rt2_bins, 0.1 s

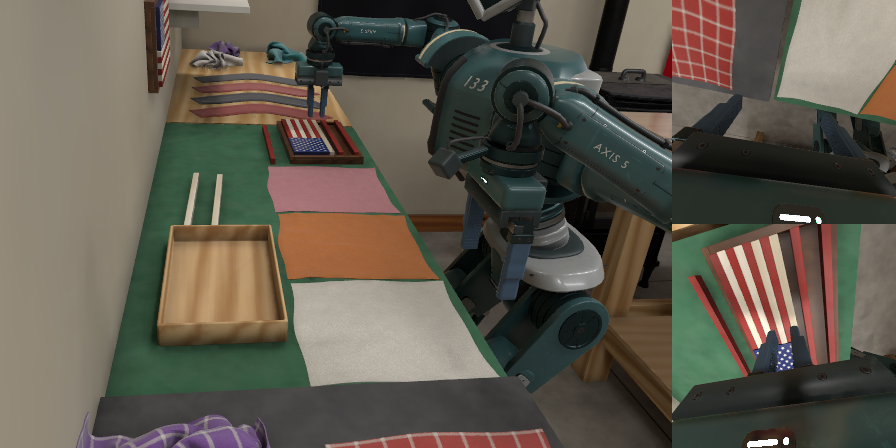R 290 -519 83, 0 -2 -100, -100 -2 0, 19. L 219 420 172, 0 0 -100, 0 -100 0, 110. Base. Camera 538 1061 535, -18 -89 -43, -98 16 8

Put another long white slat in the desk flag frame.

0 136 141 128 128 128 128 212 128 128 128 128 128 128 0 128 128 128
